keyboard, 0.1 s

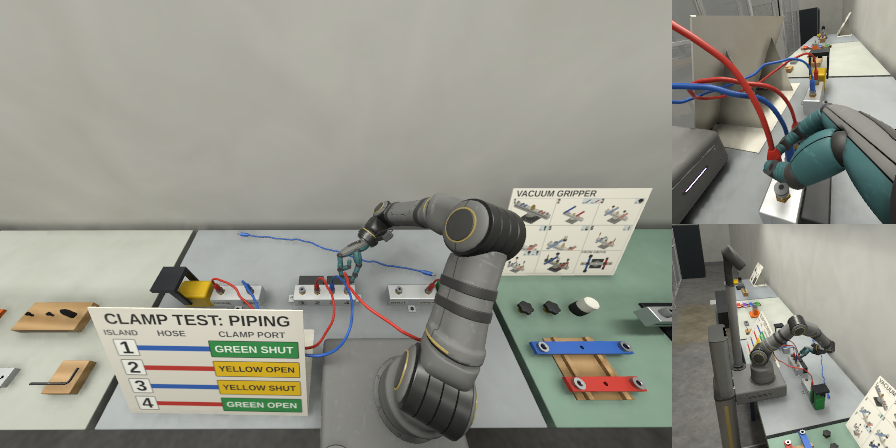R 34 576 302, -4 62 -79, -100 0 5, 3, tips 14 28 104, 14 50 105, 5 38 53. Base. Camera 700, 0 75 66, 100 0 0

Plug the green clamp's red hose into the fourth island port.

> f4 x2
